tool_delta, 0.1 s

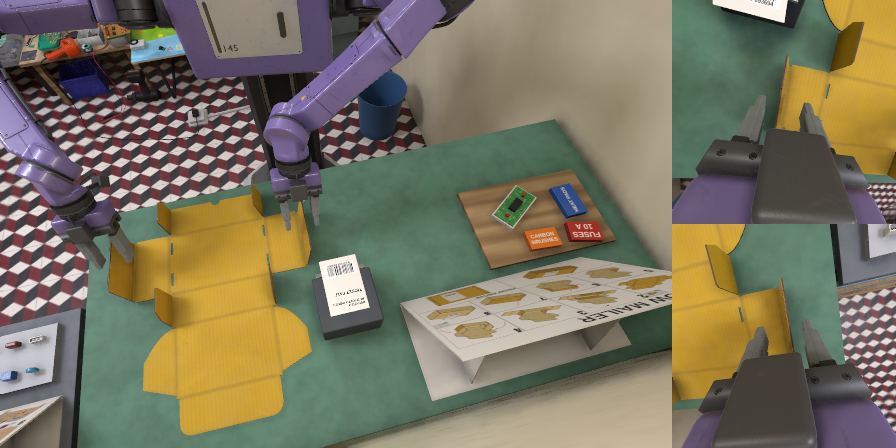R -475 703 290, 14 90 -40, -98 5 -21, 50. L -88 704 374, 4 91 -42, -98 -6 -21, 50. Camera 779, -2 89 46, 100 2 0

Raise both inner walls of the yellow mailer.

R492501517503501502500 L492499517497500499500
